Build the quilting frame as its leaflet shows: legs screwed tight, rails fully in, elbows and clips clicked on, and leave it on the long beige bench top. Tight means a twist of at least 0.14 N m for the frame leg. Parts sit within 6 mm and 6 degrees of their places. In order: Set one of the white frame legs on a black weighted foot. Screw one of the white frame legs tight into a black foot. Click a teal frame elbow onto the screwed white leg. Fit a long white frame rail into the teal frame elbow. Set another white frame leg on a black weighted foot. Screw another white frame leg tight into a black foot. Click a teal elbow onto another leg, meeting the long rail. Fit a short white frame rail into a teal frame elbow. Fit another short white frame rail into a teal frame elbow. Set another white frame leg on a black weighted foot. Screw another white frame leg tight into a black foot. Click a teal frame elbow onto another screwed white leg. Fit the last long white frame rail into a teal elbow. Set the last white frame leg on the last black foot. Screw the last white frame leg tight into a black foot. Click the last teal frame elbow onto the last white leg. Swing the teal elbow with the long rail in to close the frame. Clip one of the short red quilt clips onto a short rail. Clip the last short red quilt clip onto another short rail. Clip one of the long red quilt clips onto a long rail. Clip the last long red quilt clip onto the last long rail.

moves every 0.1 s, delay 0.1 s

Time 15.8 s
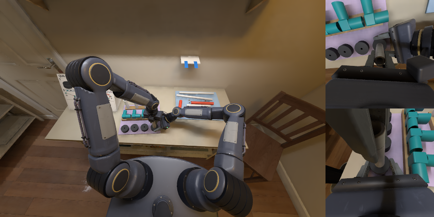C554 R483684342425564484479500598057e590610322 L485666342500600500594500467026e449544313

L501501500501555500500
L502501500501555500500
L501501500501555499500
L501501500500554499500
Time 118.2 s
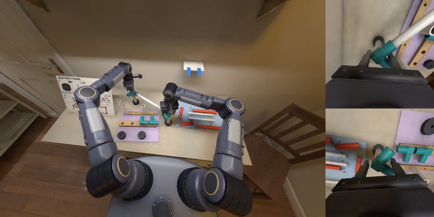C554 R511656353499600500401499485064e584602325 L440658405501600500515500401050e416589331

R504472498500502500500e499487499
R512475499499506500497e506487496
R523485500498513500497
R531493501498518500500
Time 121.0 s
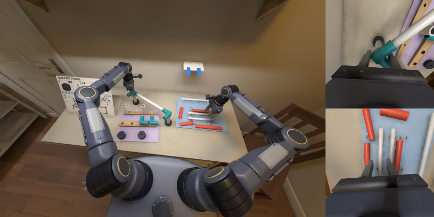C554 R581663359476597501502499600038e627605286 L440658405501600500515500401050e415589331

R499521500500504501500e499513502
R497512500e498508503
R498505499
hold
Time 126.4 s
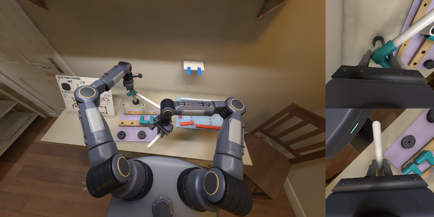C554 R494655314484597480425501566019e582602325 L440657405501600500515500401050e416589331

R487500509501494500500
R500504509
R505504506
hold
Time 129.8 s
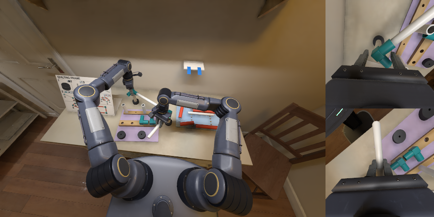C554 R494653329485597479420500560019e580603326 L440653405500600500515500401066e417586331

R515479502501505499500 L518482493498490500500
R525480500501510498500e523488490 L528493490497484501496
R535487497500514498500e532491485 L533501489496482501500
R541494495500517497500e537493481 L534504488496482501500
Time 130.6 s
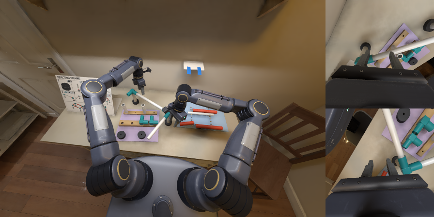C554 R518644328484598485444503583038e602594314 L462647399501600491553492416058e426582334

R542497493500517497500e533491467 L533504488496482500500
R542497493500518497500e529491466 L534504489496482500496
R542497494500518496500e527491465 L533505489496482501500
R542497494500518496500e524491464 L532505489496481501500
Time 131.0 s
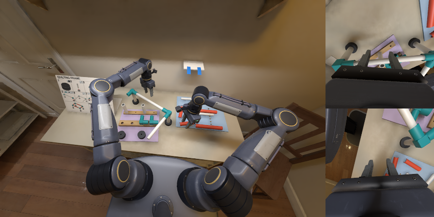C554 R536643326485598490469505595038e616590300 L476650394503599485575488434054e434583336

R542497494500518496500e522490462 L533505489496481500500
R542497494500518497500e520493461 L534504489497482500497
R542496493500517497500e517493461 L533504489497482500500
R543496493500518496500e515492460 L534504489496481500500
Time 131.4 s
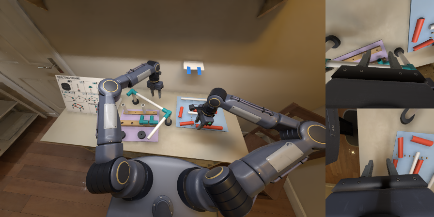C554 R555642323488599494496506600038e626586283 L491652390506598481590486458051e441585338

R543497493501518496500e511492461 L534505490496481500500
R542497494500518496500e509493463 L533505490496482499496
R542497494500518496500e506493465 L533504489497482499500
R541497494500518496500e504493467 L533504490497482499500
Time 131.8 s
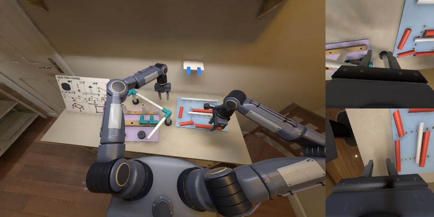C554 R573640321492600497523505597038e631583265 L505654386512597477598485486047e448587340

R542496493501518496500e502493467 L535505490497481498500
R542496493501518497500e500494471 L533505491498481497497
R541497493500517497500e500495474 L533504490498481496500
R537497494500516497500e499495479 L533504491498482496500
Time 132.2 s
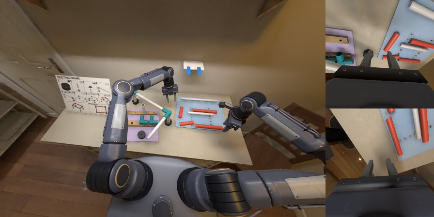C554 R592639319496600499549503587038e632580250 L520657382520595478598483514044e453588340

R529497495500513497500e498496485 L534504491499482496500
R519498496500508497500e499498491 L533504491499481496496
R509499498500504498500e499498498 L532504492499481496500
Re500499500 L533504492499482496500
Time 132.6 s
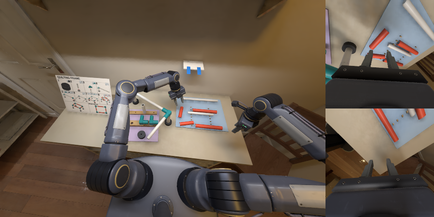C554 R605638317499600500564501577038e632578243 L535659378531594483589478541040e457588340

R499499499 L533504491498482496500
L533504491498481496497e512502499
L533504491499481496500
L533504492499481496500
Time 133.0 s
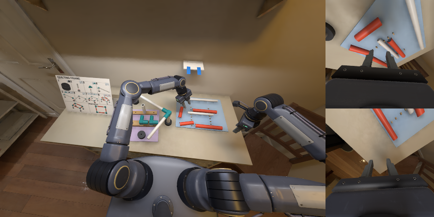C554 R606638317500600499565500576038e632578243 L550661375539591490573476564037e462588340

L532504492499481496500
L533504492499482496496
L532503492499482496500
L532503492498481495500
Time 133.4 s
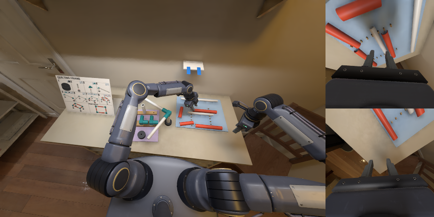C554 R606639317500600499565500576038e632578243 L564664372545589500552474582033e471587338

L532503492499481495500e526499492
L530504493499482496497
L529507494499485497500
L525510496499488498500
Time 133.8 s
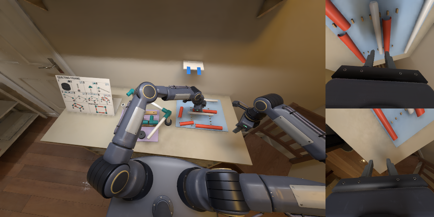C554 R606638317500600499565500576038e632578243 L578665369549586511526474593030e482585334

L517513499500493498500
L510512501500497499500
L503508501
hold
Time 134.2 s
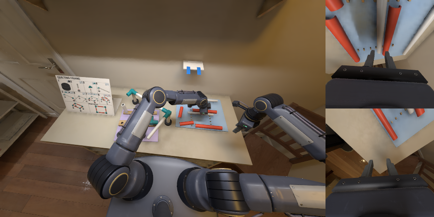C554 R606638317500600499565500576038e631578243 L587671369550585516514474596030e491589331

L499499499
hold
hold
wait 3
R497499500 L497499499
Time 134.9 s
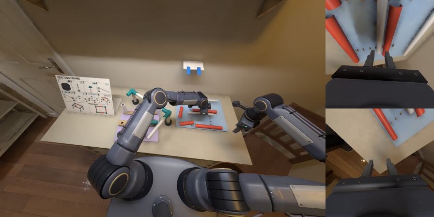C554 R606638317500600499565500576038e631578243 L587671369550585516514474596030e492590331

hold
hold
hold
L503506500500499500500
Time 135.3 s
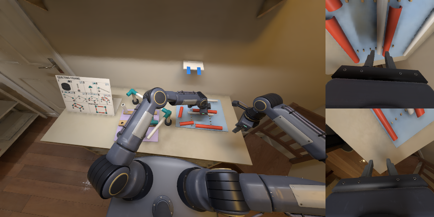C554 R605638317500600499565500576038e631578243 L587671369550585516514474596030e491590331

L507514501500497500500
R499499499 L510519502
L511520503
L509518503
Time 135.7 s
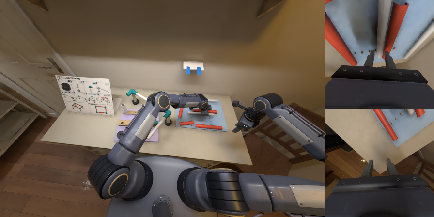C554 R605638317500600499565500576038e631578243 L590678370549586517512474596030e495594330

L507514502
L504506501501499499500
hold
L499500499500500500500
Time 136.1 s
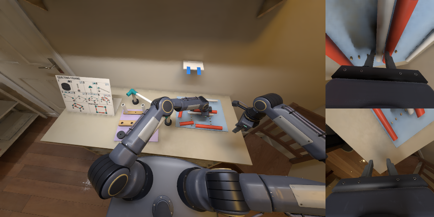C554 R605638317500600499565500576038e631578243 L593683371549585518511474596030e499602328

L498500499500500500470
hold
hold
hold
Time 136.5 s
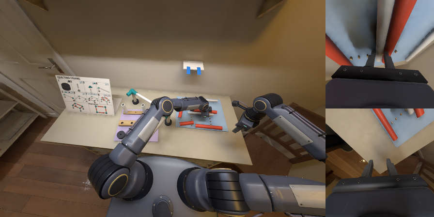C554 R605638317500600499565500576038e631578243 L593683371550585518511473596021e499601328

hold
hold
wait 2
L499492499
L499484499500501500500
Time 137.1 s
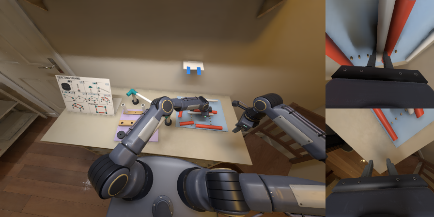C554 R605638317500600499565500576038e631578243 L593683371549585518511474596020e499601328

L500474499500504500500
L500470498500508500500
L499474498500512500500
L499481497500515500500
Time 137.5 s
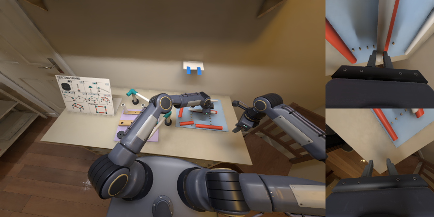C554 R605638317500600499565500576038e631578243 L593672370551585514519473595020e497597329

L499487496500516500500
L499488497500516500500
L499490497500514500500
L499492498500510500500
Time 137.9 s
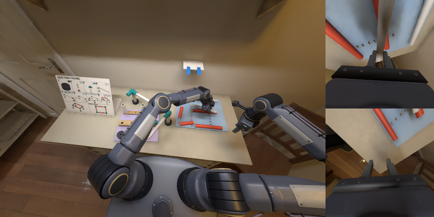C554 R605638317500600499565500576038e631578243 L593667369552585502540474588020e496599330

hold
L499498499500501500500
hold
hold
B500500501
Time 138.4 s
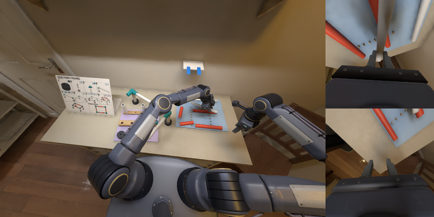C554 R605638317500600499565500576038e631578243 L593665369552585498546474585020e497600329

B499498508
L498499499 B496495521
B493491537
B491487550
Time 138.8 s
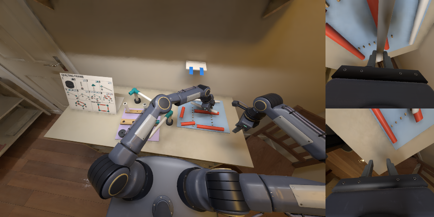C554 R605638317500600499565501576038e631578242 L593666369552585498546474585020e498600330

B490484560
B489483566
B488483570
B488482572
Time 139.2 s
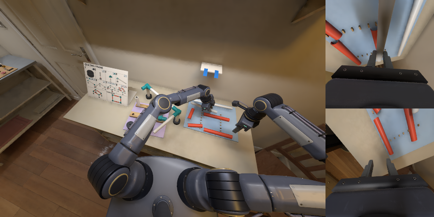C554 R605638317500600499565501576038e631578240 L593666369552585498546474585020e499600330

B489483566
B489485561
B491488549
B494491535
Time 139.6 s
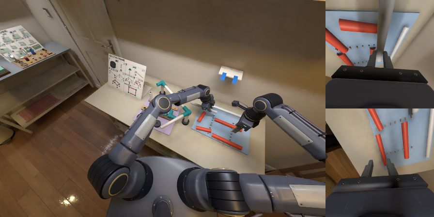C554 R605638317500600499565501576038e631578242 L593666369552585498546474585020e498600330

B497495519
hold
hold
hold
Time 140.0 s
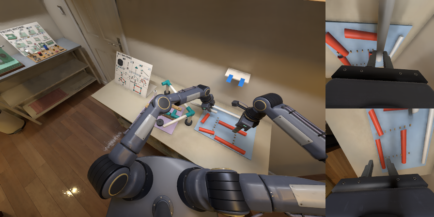C554 R605638317500600499565501576038e631578243 L593666369552585498546474585020e497600330

R491499504500505500503 L495490500500498500500
R483499510500510500505 L491480502500496500500
R475499515500514500500 L486468506500494500500
R471498518500518500504e496494530 L482460508500492500500
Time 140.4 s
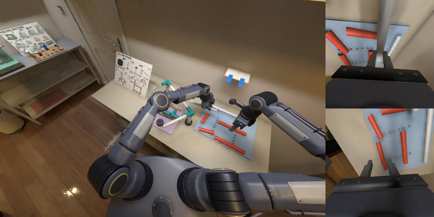C554 R600638320500600499572501569043e631577247 L591660370552585500542474587020e494596330

R469498519500519500500e494494533 L477455509500490500500
R469499520500519500503e493494534 L473455511500489500500
R469499520501519499500e491495534 L466460514500489500500
R469498519501519499503e490496534 L459468517500489500500
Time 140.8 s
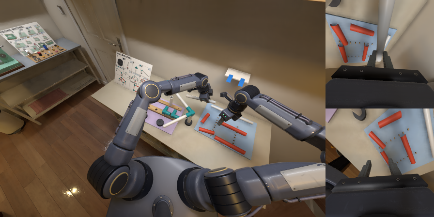C554 R588638329500600499589501546050e628574260 L581642375552585508528474592020e485581331

R469498519500519500500 L454480520500489500500
R469498520500519501503 L451488521500489500500
R469499520500519500500 L449496522500489500500e464488501
R469499519501519500503 L449498521500489500500e465492501
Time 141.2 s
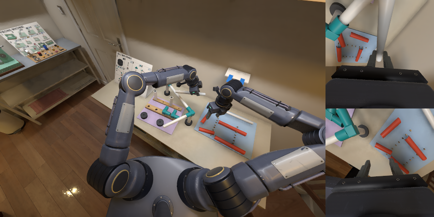C554 R575638337500600499598500519056e623571275 L561634384550585517512473596020e470570331

R468499519501519500500 L448499521500490500500
R469498519500518500503 L449499521500490500500
R469498520500519500500e481503532 L448499522500490500500
R470500519501518500503e481505529 L449499521500490501500
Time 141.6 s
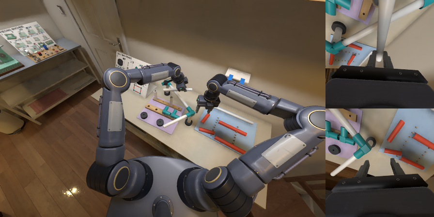C554 R562638346500600499600500491062e616570288 L540634394547585525497474596020e455565331

R473504517501516500500e482505526 L449499522500489501500
R478509513500514500500 L449499521500489500500
R487513507500508500500 L449499521500490500500
R495514502 L449500521500490500500e477503497
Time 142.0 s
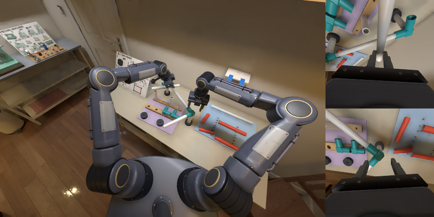C554 R552641353500600499595500468065e609572299 L518634403542585532482474595020e444563329

R499509499 L449504521500489500500e478506499
L451509520500489500500
L455519519500489500500
L460528517501490500500
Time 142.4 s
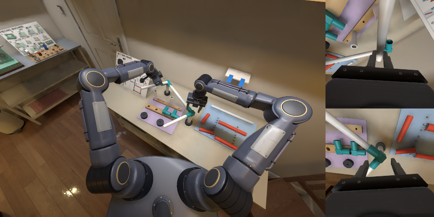C554 R551644353500600499595500468065e608574301 L496637413537585538467474591020e434564328

L471529513501492500500
L481525511500493501500
L494519508
L504512506500498500500
